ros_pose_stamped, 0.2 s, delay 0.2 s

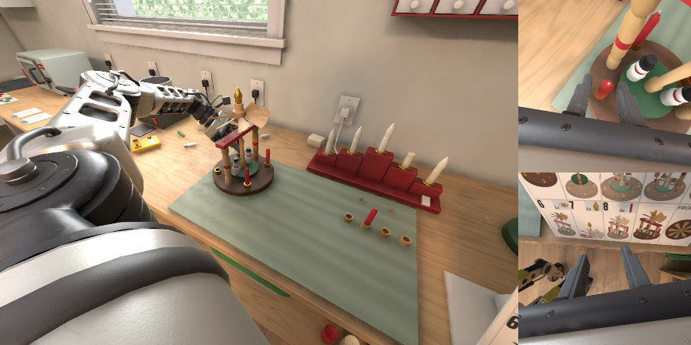R 367 -335 1095, 41 28 -87, 57 -82 0, 44. L 439 563 940, 46 -53 -71, -76 -66 0, 34. Base. Head 49 41. Camera 96 63 1327, 50 57 -65, 75 -66 0
right_pose: {position: {x: 0.3672, y: -0.3349, z: 1.0948}, orientation: {x: -0.922, y: -0.289, z: -0.247, w: 0.077}}
right_gripper: {position: 0.0438}
left_pose: {position: {x: 0.4393, y: 0.5626, z: 0.9402}, orientation: {x: 0.841, y: -0.384, z: 0.347, w: 0.158}}
left_gripper: {position: 0.0337}
base: {forward: 0.0000, left: 0.0000, turn_left: 0.000}
head: {pan: 0.851, tilt: 0.710}

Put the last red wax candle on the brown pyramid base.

right_pose: {position: {x: 0.3672, y: -0.3346, z: 1.0949}, orientation: {x: -0.921, y: -0.289, z: -0.247, w: 0.077}}
left_pose: {position: {x: 0.4196, y: 0.5916, z: 1.0053}, orientation: {x: 0.848, y: -0.373, z: 0.345, w: 0.151}}
base: {forward: -0.0002, left: 0.0000, turn_left: 0.000}
head: {pan: 0.848, tilt: 0.710}
